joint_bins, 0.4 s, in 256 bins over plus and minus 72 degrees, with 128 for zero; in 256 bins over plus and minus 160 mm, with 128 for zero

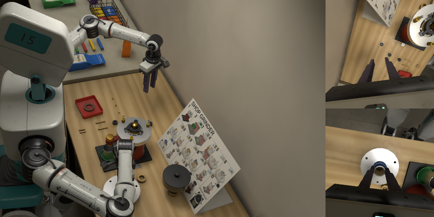R joints 82 41 -97 121 -102 83 -109, 359 -140 57, 0 0 -100, -17 98 0, 42. L joints 110 42 -107 77 -75 90 -18, 544 292 218, 0 0 -100, -77 -64 0, 40. Torso joints 311. Base. Camera 171 -1042 1434, 23 68 -70, 97 -21 12

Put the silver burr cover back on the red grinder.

139 129 136 131 142 136 129 63 128 128 128 128 128 128 128 80 127 128 128 128
